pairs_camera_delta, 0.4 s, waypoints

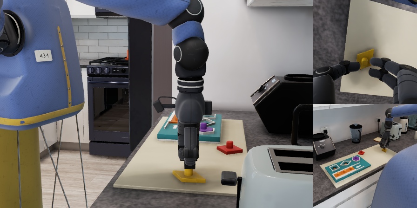R 78 141 945, 0 97 25, 4 -25 97, 21, tips 0 -23 159, 15 21 160, -15 21 160. Camera 370, 0 -98 -19

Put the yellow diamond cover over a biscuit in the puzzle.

position x=-2 y=+25 z=+5 rotation rx=+0.0 ry=+0.1 rz=-0.4 grip=-1 thumb thumb_x=+0 thumb_y=+0 thumb_z=+0 index index_x=+0 index_y=+0 index_z=+0 middle middle_x=+0 middle_y=+0 middle_z=+0
